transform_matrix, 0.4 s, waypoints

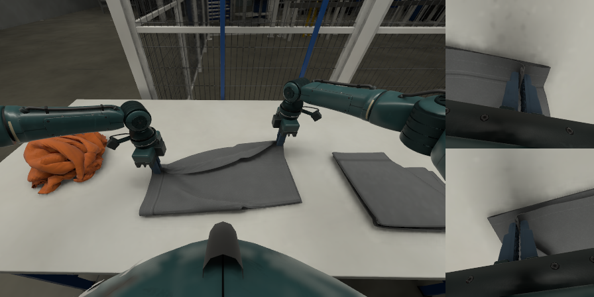R 593 -215 846, 1 1 -100, -100 1 -1, 5. L 470 218 837, -1 0 -100, 100 -1 -1, 6. Base. Head 0 45. Camera 111 0 1291, 71 0 -71, 0 -100 0
right matrix: -0.005 -1.000 0.006 0.593 -1.000 0.005 0.010 -0.215 -0.010 -0.006 -1.000 0.846; gripper: 0.005
left matrix: 0.008 1.000 -0.009 0.470 1.000 -0.008 0.003 0.218 0.003 -0.009 -1.000 0.837; gripper: 0.006
base: 0.000 0.000 0.000
head: 0.001 0.785

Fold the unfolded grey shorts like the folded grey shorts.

right matrix: -0.006 -1.000 0.010 0.609 -1.000 0.006 0.008 -0.215 -0.008 -0.010 -1.000 0.829; gripper: 0.000
left matrix: 0.009 1.000 -0.008 0.477 1.000 -0.009 0.004 0.219 0.004 -0.008 -1.000 0.828; gripper: 0.004
